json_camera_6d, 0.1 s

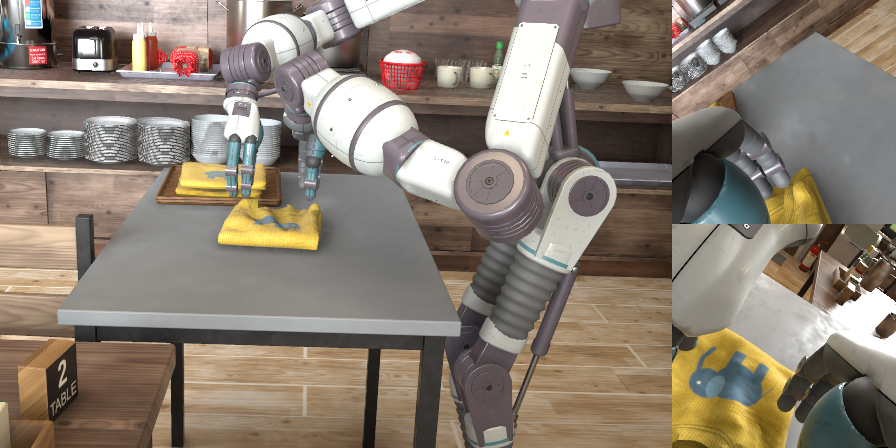R -181 -81 1676, -5 96 27, -5 27 -96, 63, tips 21 16 153, 30 99 155, 6 100 155. L -50 -76 1674, -5 96 27, 3 27 -96, 63, tips 21 -16 153, 30 -99 154, 6 -100 154. Base. Camera 487, 5 -96 -28
{"right": {"position": [-0.181, -0.081, 1.676], "rotation": [0.997, 0.062, -0.040, -0.055, 0.269, -0.962], "gripper": 0.063, "thumb": [0.021, 0.016, 0.153], "index": [0.030, 0.099, 0.155], "middle": [0.006, 0.100, 0.155]}, "left": {"position": [-0.050, -0.076, 1.674], "rotation": [0.999, 0.038, 0.037, 0.026, 0.272, -0.962], "gripper": 0.063, "thumb": [0.021, -0.016, 0.153], "index": [0.030, -0.099, 0.154], "middle": [0.006, -0.100, 0.154]}, "base": [0.000, 0.000, 0.000]}

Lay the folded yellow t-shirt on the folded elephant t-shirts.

{"right": {"position": [-0.182, -0.083, 1.698], "rotation": [0.999, 0.046, -0.008, -0.020, 0.260, -0.965], "gripper": 0.063, "thumb": [0.022, 0.017, 0.153], "index": [0.030, 0.099, 0.155], "middle": [0.006, 0.100, 0.155]}, "left": {"position": [-0.049, -0.079, 1.698], "rotation": [0.999, 0.035, 0.037, 0.027, 0.254, -0.967], "gripper": 0.063, "thumb": [0.021, -0.016, 0.153], "index": [0.030, -0.099, 0.154], "middle": [0.006, -0.099, 0.154]}, "base": [0.000, 0.000, 0.000]}
